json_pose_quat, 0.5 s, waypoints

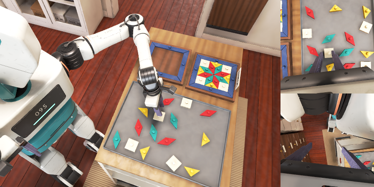R 213 -181 226, 0 0 -100, 0 100 0, 128. L 444 338 66, 24 10 -97, 35 -94 -1, 36. Base. Camera 599 -67 936, -28 42 -86, 83 56 1
{"right": {"position": [0.213, -0.181, 0.226], "rotation": [0.000, 0.000, 1.000, 0.000], "gripper": 0.128}, "left": {"position": [0.444, 0.338, 0.066], "rotation": [0.026, -0.976, -0.175, -0.126], "gripper": 0.036}, "base": [0.000, 0.000, 0.000]}

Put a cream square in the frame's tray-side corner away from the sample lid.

{"left": {"position": [0.448, 0.333, 0.053], "rotation": [0.022, -0.977, -0.171, -0.128]}}
